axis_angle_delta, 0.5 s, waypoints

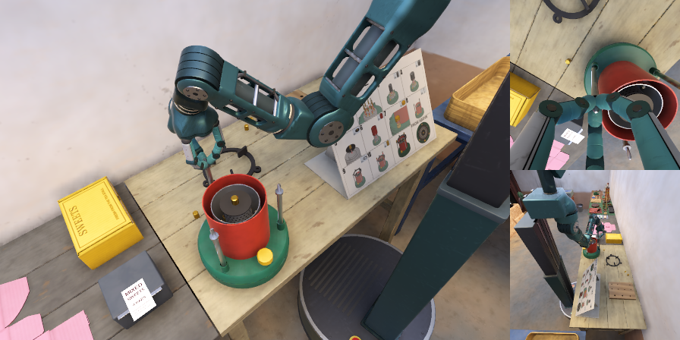R 339 356 256, 0 -1 -100, -100 4 0, 1, tips 0 -7 151, 8 4 152, -9 5 152. Base. Camera -100 588 707, 53 -45 -72, -71 -70 -9

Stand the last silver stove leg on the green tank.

position: 0.2 -0.5 -2.6; rotation: 0.40 0.92 -0.01 2.3; gripper: 2.2; thumb: -0.1 1.9 -1.2; index: -2.9 -1.4 -2.3; middle: 2.9 -1.6 -2.4
base: 0.0 0.0 0.0
